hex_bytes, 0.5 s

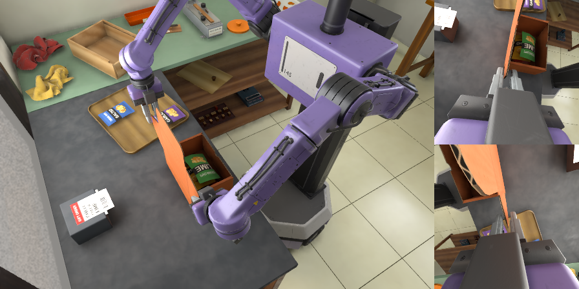R -209 729 695, 8 98 -16, -88 -1 -48, 18. L -48 758 412, -36 72 59, 86 0 51, 18. Base. Camera 934, 0 78 62, 100 0 0

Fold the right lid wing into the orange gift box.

7FA80282D800800800E697FF7FD83A800800800FFF800800800
